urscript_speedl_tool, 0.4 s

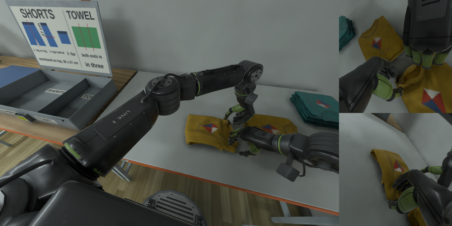R 264 419 203, -7 99 9, -53 -11 84, 34, tips 15 22 125, 21 71 125, 4 72 126, -13 72 121, -27 74 109. L 283 403 331, -33 94 9, -90 -35 26, 34, tips 15 -22 124, 21 -71 125, 4 -71 125, -13 -72 122, -28 -74 109. Base. Camera 459, 0 73 68, 100 0 0

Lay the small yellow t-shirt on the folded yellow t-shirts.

speedl(in_tool([-0.028, -0.024, -0.045, 0.21, -0.03, 0.30]), a=5) # right
rq_move(165) # right
set_thumb([0.000, 0.000, 0.000]) # right
set_index([0.000, 0.000, 0.000]) # right
set_middle([0.000, 0.000, 0.000]) # right
set_ring([0.000, 0.000, 0.000]) # right
set_little([0.000, 0.000, 0.000]) # right
speedl(in_tool([-0.003, -0.034, -0.048, 0.49, 0.00, 0.02]), a=5) # left
rq_move(164) # left
set_thumb([0.000, 0.000, 0.000]) # left
set_index([0.000, 0.000, 0.000]) # left
set_middle([0.000, 0.000, 0.000]) # left
set_ring([0.000, 0.000, 0.000]) # left
set_little([0.000, 0.000, 0.000]) # left
set_base([0.000, 0.000, 0.000])
